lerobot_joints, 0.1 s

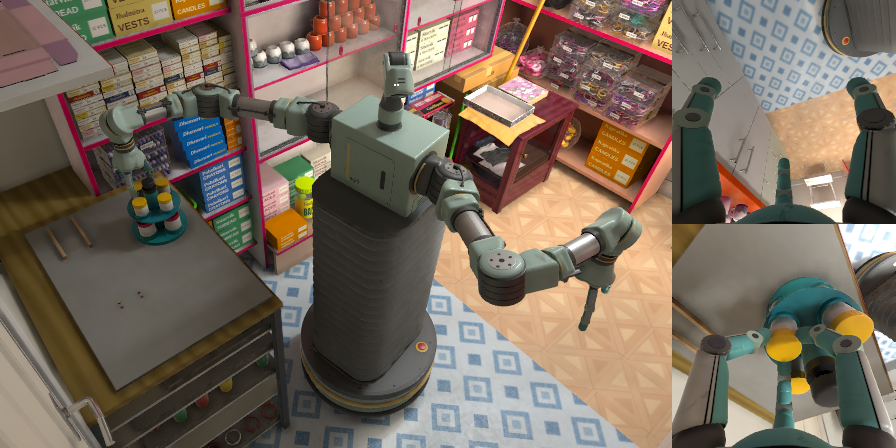R joints 88 71 -81 64 126 -118 -73, 459 -621 162, 0 0 -100, -25 97 0, 33, tips 0 -24 145, 21 11 145, -22 13 145. L joints 102 41 70 115 36 120 71, 49 606 245, 0 0 -100, 0 -100 0, 142, tips 0 82 147, 71 -41 147, -71 -41 147. Torso joints 351. Base. Camera 1055 648 1270, -56 -44 -70, -64 77 3
{"right_j1.pos": 87.6, "right_j2.pos": 71.3, "right_j3.pos": -80.8, "right_j4.pos": 63.7, "right_j5.pos": 125.8, "right_j6.pos": -117.5, "right_j7.pos": -72.6, "right_grip.pos": 23, "right_thumb_x.pos": 0.0, "right_thumb_y.pos": -24.0, "right_thumb_z.pos": 144.8, "right_index_x.pos": 21.2, "right_index_y.pos": 11.1, "right_index_z.pos": 145.1, "right_middle_x.pos": -21.8, "right_middle_y.pos": 13.1, "right_middle_z.pos": 145.3, "left_j1.pos": 102.5, "left_j2.pos": 40.9, "left_j3.pos": 69.7, "left_j4.pos": 114.6, "left_j5.pos": 35.7, "left_j6.pos": 119.6, "left_j7.pos": 71.3, "left_grip.pos": 100, "left_thumb_x.pos": 0.0, "left_thumb_y.pos": 82.0, "left_thumb_z.pos": 146.6, "left_index_x.pos": 71.1, "left_index_y.pos": -41.0, "left_index_z.pos": 146.5, "left_middle_x.pos": -71.1, "left_middle_y.pos": -41.0, "left_middle_z.pos": 146.5, "t1.pos": 351.3, "forward.pos": 0.0, "left.pos": 0.0, "turn_left.pos": 0.0}

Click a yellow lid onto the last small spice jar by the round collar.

{"right_j1.pos": 87.7, "right_j2.pos": 71.3, "right_j3.pos": -80.8, "right_j4.pos": 63.6, "right_j5.pos": 125.8, "right_j6.pos": -117.5, "right_j7.pos": -72.7, "right_grip.pos": 13, "right_thumb_x.pos": 0.0, "right_thumb_y.pos": -9.1, "right_thumb_z.pos": 138.3, "right_index_x.pos": 1.2, "right_index_y.pos": 0.5, "right_index_z.pos": 133.6, "right_middle_x.pos": -3.3, "right_middle_y.pos": 2.1, "right_middle_z.pos": 135.3, "left_j1.pos": 102.5, "left_j2.pos": 40.9, "left_j3.pos": 69.7, "left_j4.pos": 114.6, "left_j5.pos": 35.7, "left_j6.pos": 119.6, "left_j7.pos": 71.3, "left_grip.pos": 100, "left_thumb_x.pos": 0.0, "left_thumb_y.pos": 82.0, "left_thumb_z.pos": 146.6, "left_index_x.pos": 71.1, "left_index_y.pos": -41.1, "left_index_z.pos": 146.5, "left_middle_x.pos": -71.1, "left_middle_y.pos": -41.1, "left_middle_z.pos": 146.5, "t1.pos": 351.2, "forward.pos": 0.0, "left.pos": -0.1, "turn_left.pos": 0.0}
